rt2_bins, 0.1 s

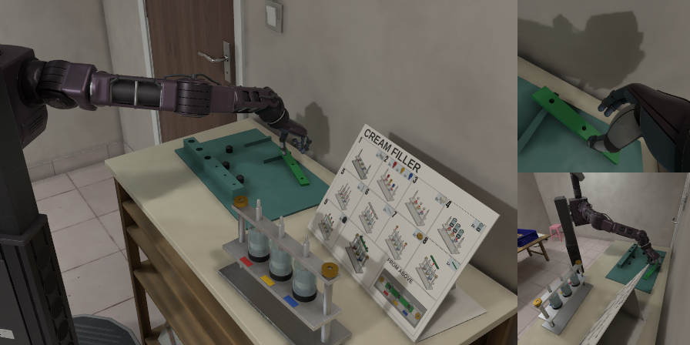R 375 -675 73, 0 0 -100, 48 -87 0, 40, tips 12 13 105, 20 65 105, 5 66 105, -8 34 55, -18 33 50. Base. Camera -1034 -862 862, 84 17 -52, 20 -98 -1

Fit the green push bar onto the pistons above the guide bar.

0 128 128 128 128 128 128 128 128 128 128 128 128 128 128 128 128 128 128 128 128 128 128 128 128 128
